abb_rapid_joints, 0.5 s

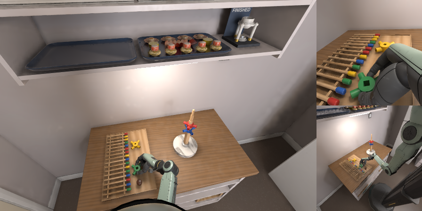R joints 23 -2 84 56 -70 -28, 515 41 33, -6 69 -72, 100 9 0, 23, tips 19 26 149, 20 83 151, 8 52 89, -13 49 80. Torso joints 822. Base. Head -11 43. Camera 111 -16 948, 72 -14 -68, -19 -98 0
MoveAbsJ [23.4,-1.8,83.7,55.6,-69.9,-27.9], vmax, fine, tool0;
g_MoveTo 22.7;
Set_thumb [19.5,26.0,148.7];
Set_index [19.9,83.0,150.6];
Set_middle [8.0,52.4,89.4];
Set_ring [-13.5,48.7,79.7];
Set_torso [822.5];
Set_base [0.0,0.0,0.0];
Set_head [-11.0,43.1];

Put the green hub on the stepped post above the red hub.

MoveAbsJ [23.5,-2.3,87.5,54.7,-71.8,-25.2], vmax, fine, tool0;
g_MoveTo 6.5;
Set_thumb [19.6,36.2,146.4];
Set_index [21.0,73.6,147.6];
Set_middle [8.1,52.5,82.7];
Set_ring [-13.5,48.7,73.5];
